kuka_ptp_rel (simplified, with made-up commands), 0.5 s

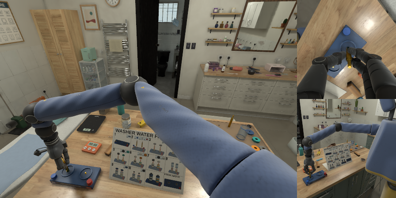R joints 90 -11 -103 73 -77 3 163, 711 314 104, 0 1 -100, 98 20 0, 0, tips 0 -11 176, 15 13 177, -15 9 177. Torso joints 821. Base. Camera 146 -23 801, 83 -22 -51, -25 -97 0

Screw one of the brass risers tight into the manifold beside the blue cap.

PTP_REL {A1 3.33, A2 -3.92, A3 -6.65, A4 -0.88, A5 1.88, A6 2.44, A7 -16.56}
GRIP(21.9)
SET_thumb({thumb_x 0.0, thumb_y -13.0, thumb_z 1.8})
SET_index({index_x 0.0, index_y 9.5, index_z 1.4})
SET_middle({middle_x 0.0, middle_y 12.2, middle_z 1.2})
SET_torso({t1 9.5})
